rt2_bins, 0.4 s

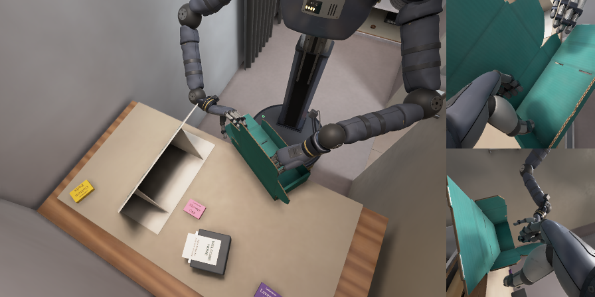R 466 -166 901, 60 62 -51, -30 76 57, 87, tips 15 -4 124, 21 98 125, 4 98 125, -13 98 122, -28 99 105. L 545 61 944, 0 0 -100, -51 86 0, 60, tips 15 -9 124, 21 -84 125, 4 -84 126, -12 -85 122, -27 -87 109. Base. Camera 946 64 1782, -40 -24 -89, -41 91 -7

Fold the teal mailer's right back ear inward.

0 128 128 128 128 128 128 23 128 128 128 128 128 128 128 128 128 128 128 128 128 128 128 126 125 85 127 130 146 95 128 128 128 128 128 128 128 128 128 128 128 128 128 128 128 128 128 128
